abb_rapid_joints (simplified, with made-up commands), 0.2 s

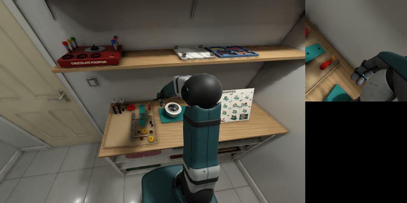R joints -1 22 112 8 -3, 618 22 199, 1 -3 -100, 100 6 1, 42, tips 15 18 125, 23 76 126, 6 75 125. Torso joints 704. Base. Head -7 44. Camera 22 162 800, 72 -9 -69, -13 -99 0
MoveAbsJ [-0.9,22.4,111.9,8.1,-3.2], v10, fine, tool0;
g_MoveTo 42.3;
Set_thumb [15.1,17.8,124.8];
Set_index [23.5,75.7,125.6];
Set_middle [6.1,74.6,125.4];
Set_torso [704.4];
Set_base [0.0,0.0,0.0];
Set_head [-7.4,43.8];

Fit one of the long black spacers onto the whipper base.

MoveAbsJ [-6.2,25.7,108.5,8.2,-2.6], v300, fine, tool0;
g_MoveTo 37.5;
Set_thumb [15.1,20.8,124.8];
Set_index [23.5,71.7,125.7];
Set_middle [6.1,72.0,125.4];
